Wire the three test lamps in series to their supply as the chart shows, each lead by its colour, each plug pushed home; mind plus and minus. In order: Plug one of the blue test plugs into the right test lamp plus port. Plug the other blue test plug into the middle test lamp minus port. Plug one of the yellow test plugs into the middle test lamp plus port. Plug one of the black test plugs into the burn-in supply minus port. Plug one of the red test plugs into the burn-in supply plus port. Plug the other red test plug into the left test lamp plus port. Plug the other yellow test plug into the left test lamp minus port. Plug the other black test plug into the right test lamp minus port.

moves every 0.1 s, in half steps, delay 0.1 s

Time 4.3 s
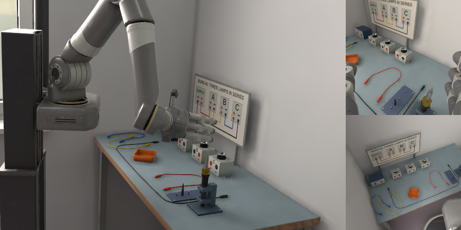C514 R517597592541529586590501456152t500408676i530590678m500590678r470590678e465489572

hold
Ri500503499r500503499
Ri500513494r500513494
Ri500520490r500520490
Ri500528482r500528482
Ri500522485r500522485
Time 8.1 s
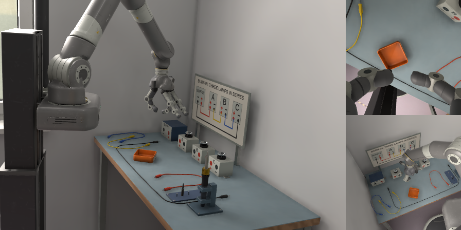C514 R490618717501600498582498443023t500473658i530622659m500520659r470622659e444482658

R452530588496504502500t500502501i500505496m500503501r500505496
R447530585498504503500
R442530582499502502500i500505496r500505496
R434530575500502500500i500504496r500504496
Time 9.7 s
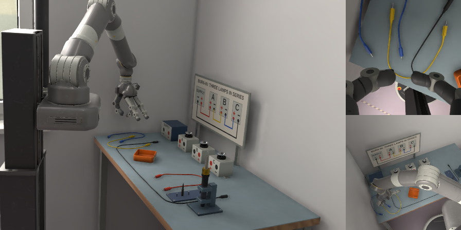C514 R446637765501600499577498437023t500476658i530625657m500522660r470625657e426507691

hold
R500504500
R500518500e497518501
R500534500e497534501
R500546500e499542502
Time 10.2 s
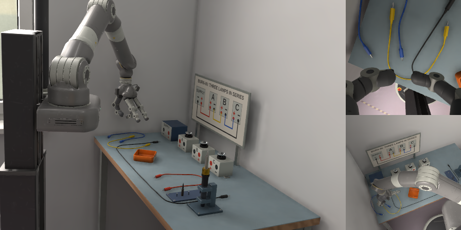C514 R446640765501600499577498437023t500476658i530625657m500522660r470625657e426509691

R500544500e499540502
R499538497e500538500
R501536498e501538498
R500540500e500540500
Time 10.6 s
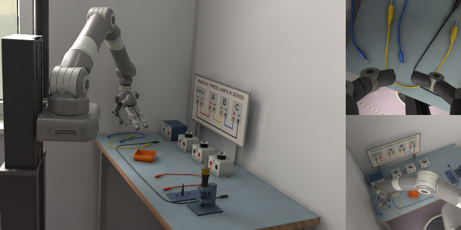C514 R446650765501600499577498437023t500476658i530625657m500522660r470625657e426518691

R500538500e500538500
R500536500e500536500
R500528500e499532497
R500516500e498522495
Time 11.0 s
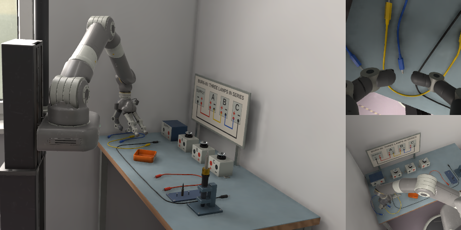C514 R446658765501600499577498437023t500476658i530625657m500522660r470625657e426526691

Re498508495
hold
hold
hold
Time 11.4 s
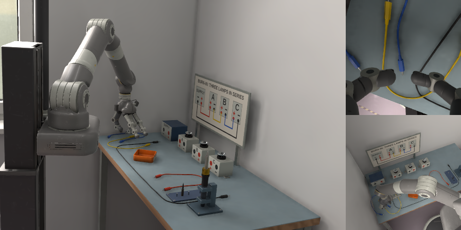C514 R446659765501600499577498437023t500476658i530625657m500522660r470625657e425529691

R497516498
R496532495
R495548497500498500500
R497552498
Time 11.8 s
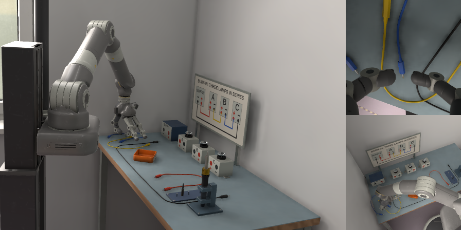C514 R445666765501600499578498437023t500476658i530625657m500522660r470625657e426533693

R498544499
R500534500
R500522500501500498500
R501514498t500499500
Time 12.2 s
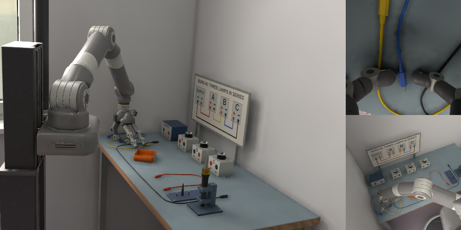C514 R445673765501600499578498437022t500477657i530625657m500522660r470625657e426537695

hold
hold
R502512497
Rt500498502
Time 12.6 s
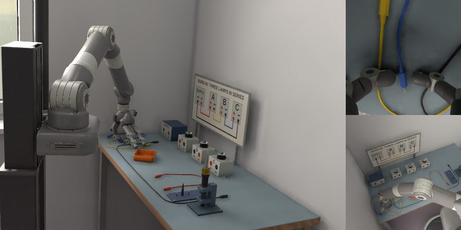C514 R445673765502600500578498438022t500476656i530625656m500522659r470625657e426537695

R501510498t500502502m500497501
R501502498t500504502m500496501
R503494499
Rt500504500m500495500
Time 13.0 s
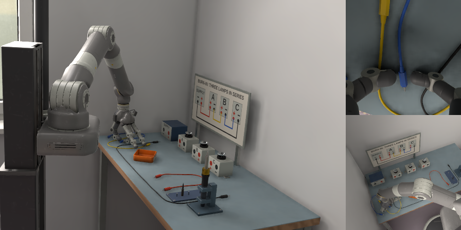C514 R444673765502600499578498438019t500478658i530625656m500520660r470625657e426537695

R501496498t500504500m500495500
Rt500504500m500495500
Rm500495500
Rt500504500m500495500
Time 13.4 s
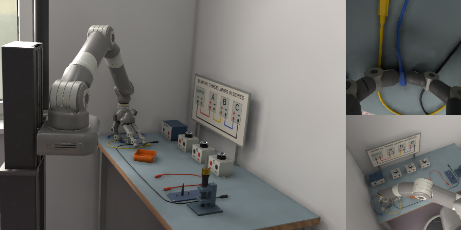C514 R445672765502600499578498438008t500482658i530625656m500514660r470625657e425536695

Rt500504500m500495500
Rt500504499m500495500
Rt500502498i500499501m500495497r500499501
Rt500509493i500494505m500484489r500494505
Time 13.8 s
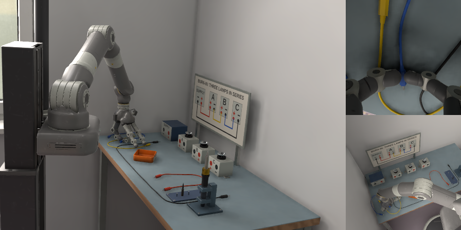C514 R445672765502600499578498438003t500484659i530625657m500511661r470625657e425536695

Rt500515489i500493506m500475481r500493506
Rt500517489i500493506m500473480r500493506
Rt500518489i500492506m500472480r500492506
R500500500i500492506r500492506
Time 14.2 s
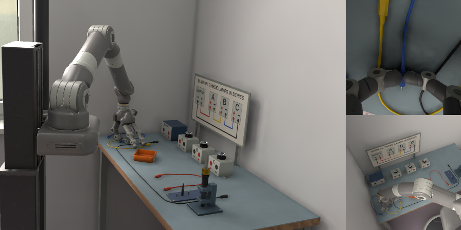C514 R445672765502600499578498437002t500485657i530619662m500510660r470618662e425536695

Ri500492506m500471479r500492506
Rt500518488i500492506r500492505
Rr500492505
R499498502i500492506r500492505
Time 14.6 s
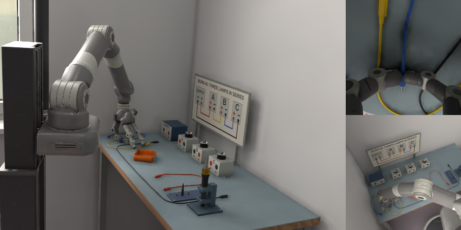C514 R445672765503600498578497437001t500486658i530616664m500510661r470611668e425536695

R497490501r500492505
R497480501i500492505r500492505
R500472500i500493504r500493504
R503468499
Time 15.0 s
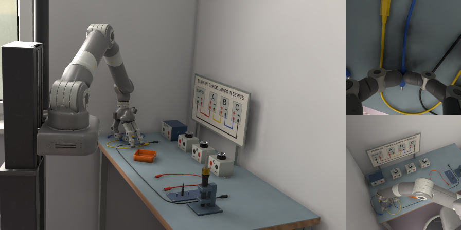C514 R445669765502600499578497438001t500486658i530608670m500510661r470603673e425535694

R501466498i500493504r500497502
R500470500
R500484500i500493503r500498501
Ri500496502r500500499
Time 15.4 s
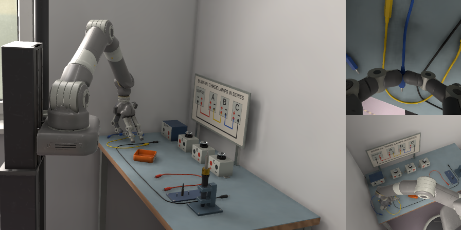C514 R445662765502600499578498437001t500486658i530601674m500510661r470600675e424530692

hold
Ri500496502r500499500
R501490498500498500500i500497501r500496502
R504466498503494499500
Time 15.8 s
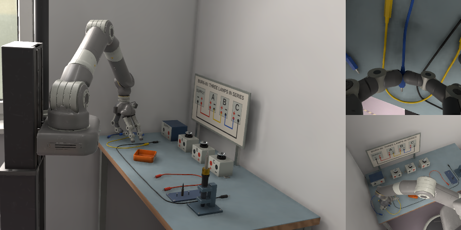C514 R445661765502600499578498438001t500486658i530596676m500510661r470598675e425530691

R507438495504490498500
R511412493507484495500
R515398490508480493500
R518392489507478492500
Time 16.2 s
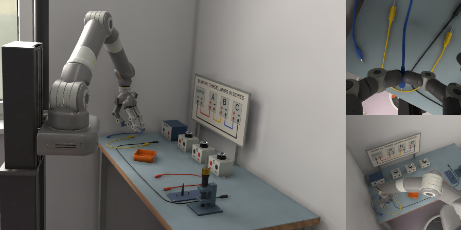C514 R447646764505600504584498446001t500486658i530595676m500510661r470595676e424522685

R517392491507478492500
R517394491507476492500
R517394491507474492500
R518394489507474492500
